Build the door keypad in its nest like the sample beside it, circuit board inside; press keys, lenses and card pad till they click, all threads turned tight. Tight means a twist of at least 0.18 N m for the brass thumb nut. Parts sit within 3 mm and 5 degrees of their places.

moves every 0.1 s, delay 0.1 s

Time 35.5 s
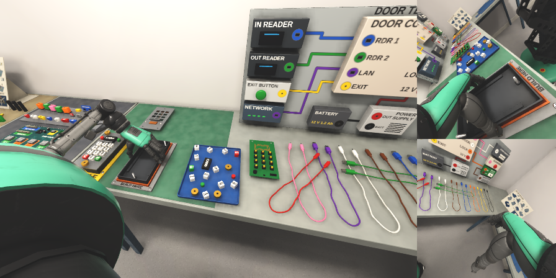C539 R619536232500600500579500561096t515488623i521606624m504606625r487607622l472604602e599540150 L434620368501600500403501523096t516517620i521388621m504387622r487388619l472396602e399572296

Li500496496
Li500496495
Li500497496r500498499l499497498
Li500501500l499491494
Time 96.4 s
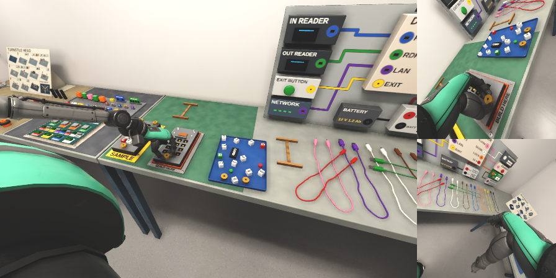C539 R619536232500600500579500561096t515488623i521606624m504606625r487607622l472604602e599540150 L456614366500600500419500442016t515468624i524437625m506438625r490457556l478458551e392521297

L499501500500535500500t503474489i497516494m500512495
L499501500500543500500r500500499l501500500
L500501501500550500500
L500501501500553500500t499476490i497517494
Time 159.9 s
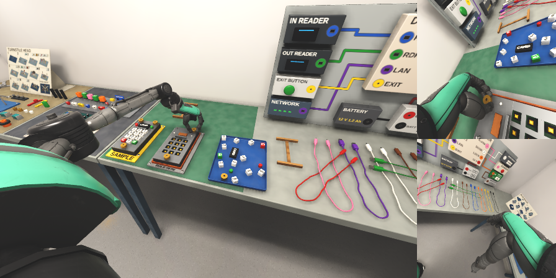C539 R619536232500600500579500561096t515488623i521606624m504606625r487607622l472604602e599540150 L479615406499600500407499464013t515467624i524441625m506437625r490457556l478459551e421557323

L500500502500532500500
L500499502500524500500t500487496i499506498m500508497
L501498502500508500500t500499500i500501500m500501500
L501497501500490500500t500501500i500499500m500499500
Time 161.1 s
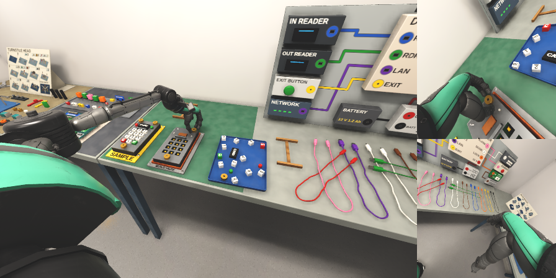C539 R619536232500600500579500561096t515488623i521606624m504606625r487607622l472604602e599540150 L479613406499600499438499422027t515474624i524432625m506432625r490459561l478460554e415554320

L500500500500454500500r500500502l501501504
L500500501500448500500r500500502
L500500501500444501500r500500502
L500499502500443501500r500500502
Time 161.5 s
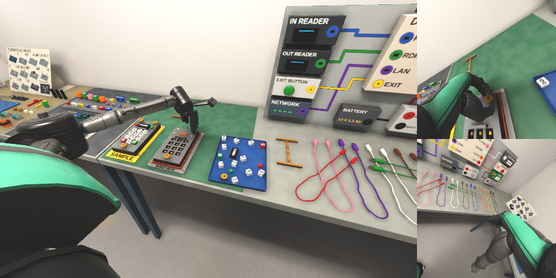C539 R619536232500600500579500561096t515488623i521606624m504606625r487607622l472604602e599540150 L479613406501600500510500400028t515475624i524432625m506431625r490459563l479461559e418556321

L500499502500443501500
L501499501499442501500t500499500i500501500m500502500r500501502
L501501501499445501500t500495500i500504500m500505500
L501504501499450501500
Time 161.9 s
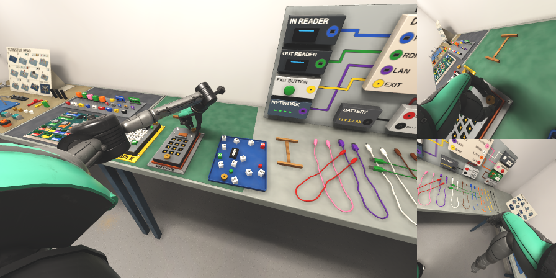C539 R619536232500600500579500561096t515488623i521606624m504606625r487607622l472604602e599540150 L479612406501600500573499432028t515475624i524432625m506432625r490459565l479461559e437562327

L500506500500457500500t500496500i500504500m500505500
L500504499500468500500t500496500i500505500m500501500
L500503499499480500500t500501500
L500501499499491501500t500497499i499501500m500502499
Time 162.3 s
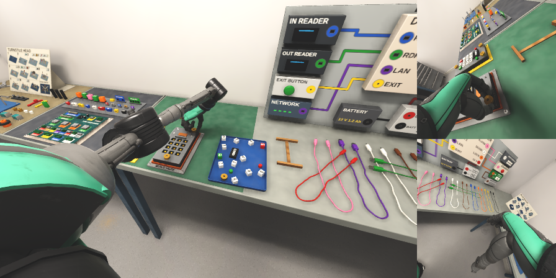C539 R619536232500600500579500561096t515488623i521606624m504606625r487607622l472604602e599540150 L479615406501600501600499491019t515470625i524437625m506436626r490460566l479461559e460560329

L500501499t502486496i498505498m499508497r500500498l500500499
L500500499500500500500t502481494i498507497m499509496r500500497l501500497
Li499508497
Lt502482494i499509497m500508497r500500497
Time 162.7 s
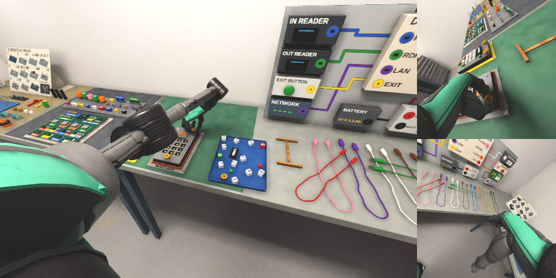C539 R619536232500600500579500561096t515488623i521606624m504606625r487607622l472604602e599540149 L479615406500600500600500495016t515469624i523437625m506438625r490460564l479461557e465558329

L500500500500505500500r500500497l500500498
L500500500500517500500t502482494m500508497l500500498e470508501
L500500499500528500500i498510497r500500497l500500498
L500501498500535500500t502480493i498511496m500509496r500500497l500499498
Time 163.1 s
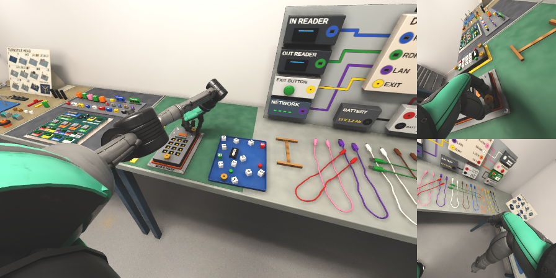C539 R619536232500600500579500561096t515488623i521606624m504606625r487607622l472604602e599540150 L479615406500600500598500480015t516468624i524437625m506438625r491460561l479461555e460560329

L500501498499543500500t502477492i498512496m500510496l500499498
L500501498499550500500t501476490i498513495m500511495r499499498l500499498
L500501498499553499500t501475490i498514495l500499498e444494489
L500502498499554499500r500499499
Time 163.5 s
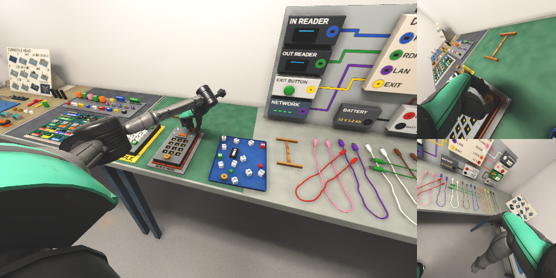C539 R619536232500600500579500561096t515488623i521606624m504606625r487607622l472604602e599540149 L479615406500600500565500424015t516467624i524437625m506439624r490460558l479460552e438563327

L500502498500554499500
L501502498500553499500t500477491r500499499l500499499
L501502498499552499500
L501501498499551499500e482487493
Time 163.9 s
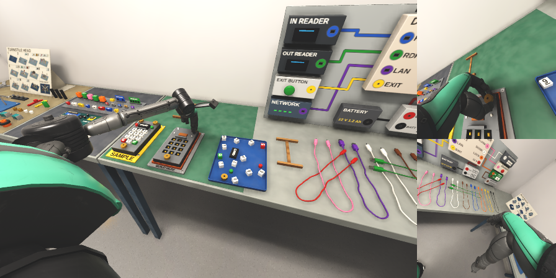C539 R619536232500600500579500561096t515488623i521606624m504606625r487607622l472604602e599540149 L479615406499600500493500400015t515466623i524436625m507438625r490459557l478458551e419558321

L501501499500548498500m499513495r500498499
L501501499500544498500
L501501499500542499500
L501500500500542499500
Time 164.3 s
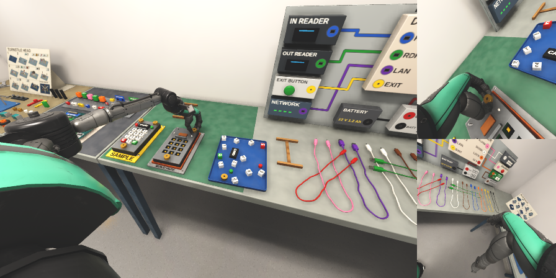C539 R619536232500600500579500561096t515488623i521606624m504606625r487607622l472604602e599540149 L479615406499600500432499427014t514466623i524437625m506437625r490457556l478458551e415555320

L501500500500542499500
L501500500500538500500
L501500500500534500500
L501500501500532500500
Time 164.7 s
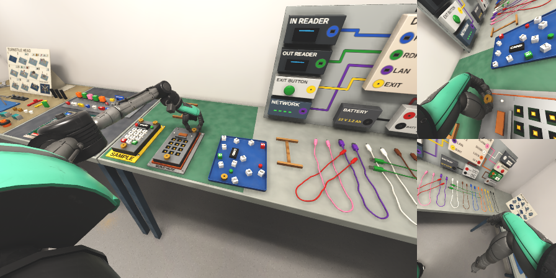C539 R619536232500600500579500561096t515488623i521606624m504606625r487607622l472604602e599540149 L479615406499600500403499475014t514467623i524437625m506438625r490457556l478458551e425558324

L501499501500523500500t502487496i499508498m500507498
L501498500500508500500t500499500i500501500m500501500
L500497499499490501500t499500500i500499500m500498500
L500495499499474500500t499500500i500498500m500497500e457502487
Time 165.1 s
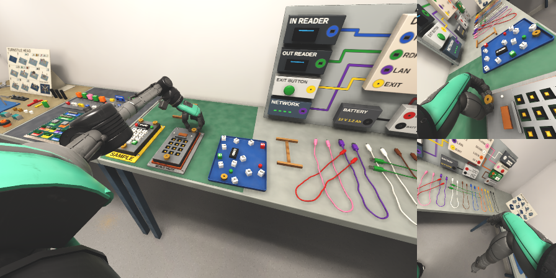C539 R619536232500600500579500561096t515488623i521606624m504606625r487607622l472604602e599540149 L479615406500600500400500501016t515469624i524437625m506439625r490457556l478458551e439557329

L500493498500465500500t500500499i500497500m500497500
L500495497500462500500t500501499i500497500m500497500
L501497498500460500500t500503499i500497500m500497500
L501500499500458499500i500499500
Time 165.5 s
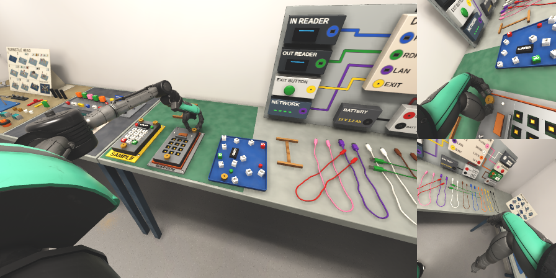C539 R619536232500600500579500561096t515488623i521606624m504606625r487607622l472604602e599540150 L479613406499600500410499457021t514470624i524434625m506434625r490457556l478458551e421556323

L502500499500458499500t500502500
L501500499499459499500t501502501i500499500r500501502l500501501
L501499500500458499500r500502506l501502505e501508498
L500500500500454500500r500502504l501503505
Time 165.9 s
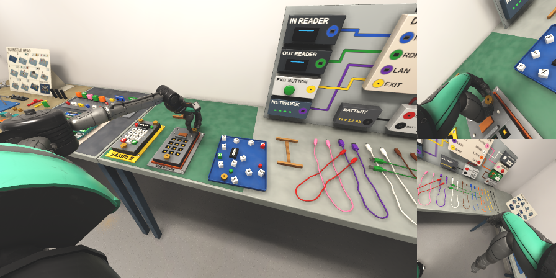C539 R619536232500600500579500561096t515488623i521606624m504606625r487607622l472604602e599540150 L479612406500600499456499410026t514474624i524433625m506432625r490457557l478459551e414553320

L501500501500448501500r500502507l501501506
L501500502500444501500m501500500
L501499502500443501500l500500503
L500500501500442501500r500500502
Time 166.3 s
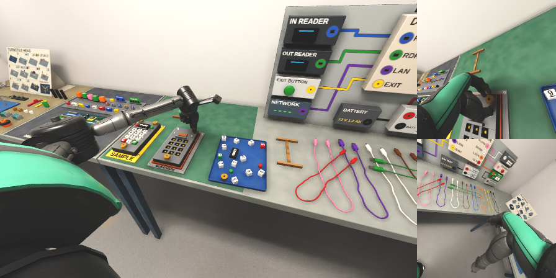C539 R619536232500600500579500561096t515488623i521606624m504606625r487607622l472604602e599540150 L479613406501600500530500405027t514474624i524432625m506432625r491460564l479460558e422559322

L500500501499442501500t501499500i500501500m500502500l500500502e557506514
L500502500499446500500t501495500i500504500m500505500l500500501
L500503501499450501500
L500505500499457501500t500496500i500504500m500505500
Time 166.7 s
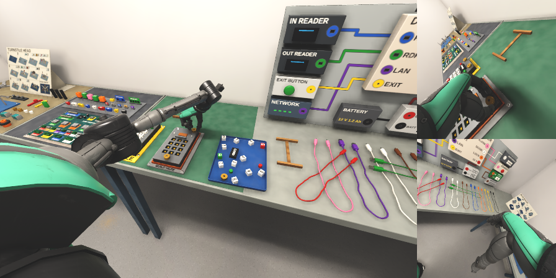C539 R619536232500600500579500561096t515488623i521606624m504606625r487607622l472604602e599540149 L479613406501600501585499447025t515473624i524433625m507434625r491460566l479461560e443563328

L501504499499468501500t500501500i500505500m500505500
L500504499500485500500m500501500
L500502499500508500500t501492498i499502499m499504498
L500502498500525500500t502481494i498506497m499509495r500500498l500500498
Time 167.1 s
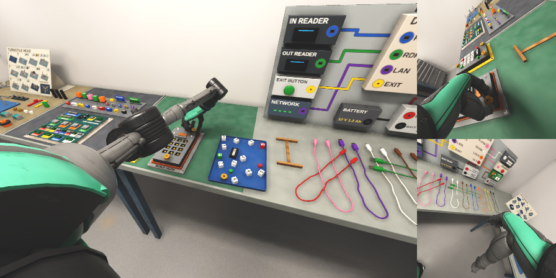C539 R619536232500600500579500561096t515488623i521606624m504606625r487607622l472604602e599540150 L479615406500600500599500489019t515472624i524439625m507437626r491460566l478461560e462559329

L500501498500533500500t503472490i498511496m499514494r500500497l501500497e453509498
L500501498499541500500t501474490i498512496m500514494
L500501498499549500500r500500497l501499497
L500501498499553500500r500500497
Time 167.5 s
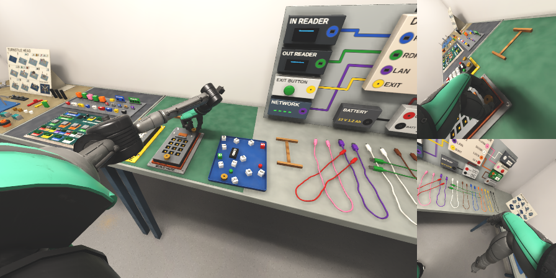C539 R619536232500600500579500561096t515488623i521606624m504606625r487607622l472604602e599540150 L479615406500600500580500440014t517468624i523439625m506438625r491460563l479461557e444563328

L500501498499554499500l500500498
L500502497499554499500t499476491m499514494r499500497l500500498e453487486
L500502497500554499500
L500502497500553499500i498513495r500499497l500499498
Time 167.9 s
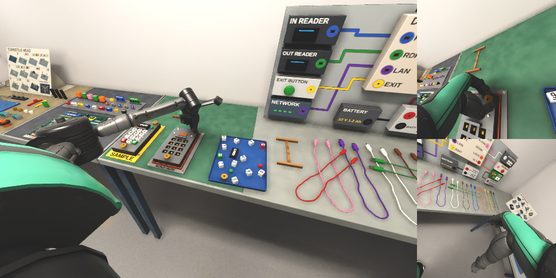C539 R619536232500600500579500561096t515488623i521606624m504606625r487607622l472604602e599540149 L479615406499600500515500401014t517467624i523438625m506437625r490460559l479460554e423560323

L500502498500552499500
L500501499500548499500e491491497
L500501499500543499500t500478491r499499499l500499498
L500501500500541499500
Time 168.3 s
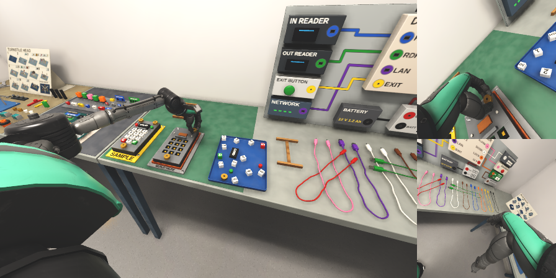C539 R619536232500600500579500561096t515488623i521606624m504606625r487607622l472604602e599540149 L479615406499600500445500416014t515467624i524439625m506437625r491459557l479459552e415556319

L500501500500542499500
L499500501500543500500t502477491i498511496r500498499
L500500501500539500500
L500500501500534500500
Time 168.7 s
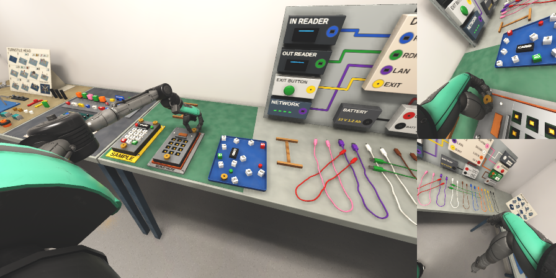C539 R619536232500600500579500561096t515488623i521606624m504606625r487607622l472604602e599540150 L479615406499600500407499463014t514467624i524440624m506437625r490458556l478458551e421558323

L500500502500532500500
L500499502500525500500t501485495i499507498m500509496
L500498501500509500500t500497500i500501500m500501500
L500497500500492501500t499501500i500499500m500499500
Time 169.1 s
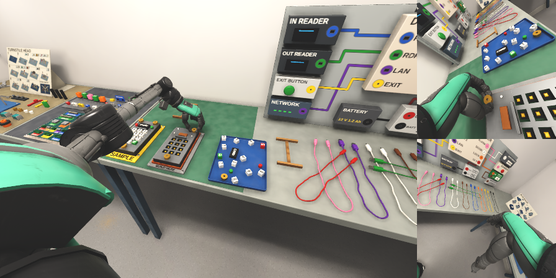C539 R619536232500600500579500561096t515488623i521606624m504606625r487607622l472604602e599540149 L479615406500600500400500501015t515468624i524439625m506437625r490457556l478458551e439557329

L499495499500476501500t499501500i500498500m500498500
L499493499500466500500t499501499i500498499m500498499e451500483
L500494499500461499500t500501500i500498500m500497500e455493483
L500498498500459499500t500503500i499497500m500496500
